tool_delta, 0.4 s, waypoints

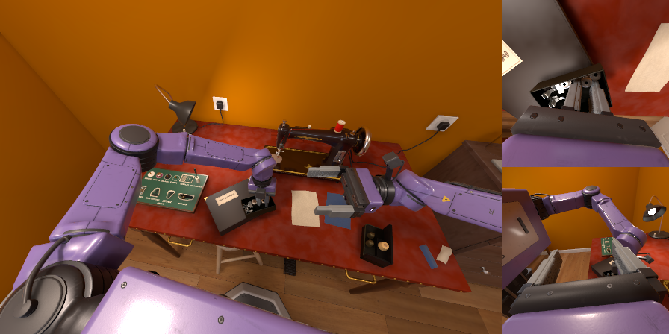R 155 363 226, -100 7 4, 4 -1 100, 94. L 48 635 341, 7 99 -13, 98 -9 -20, 19. Base. Camera 695, 0 78 63, 100 0 0

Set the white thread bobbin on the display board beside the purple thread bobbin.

R500500500 L500500477500500500493 B500500500
